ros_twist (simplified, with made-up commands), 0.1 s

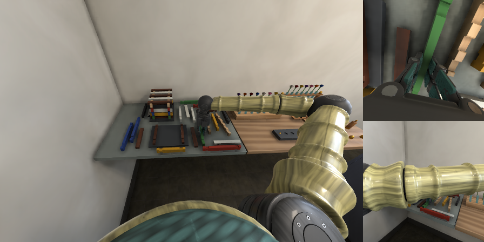R 578 -410 25, 0 -1 -100, -41 -91 0, 16. Base. Head -26 41. Camera 126 -38 621, 68 -33 -66, -44 -90 0

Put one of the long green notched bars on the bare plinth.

twist: {linear: {x: 0.007, y: 0.001, z: 0.119}, angular: {x: 0.00, y: 0.00, z: 0.00}}
gripper: {position: 0.009}
cmd_vel: {linear: {x: 0.000, y: 0.000}, angular: {z: 0.00}}
head: {pan: 0.00, tilt: 0.00}
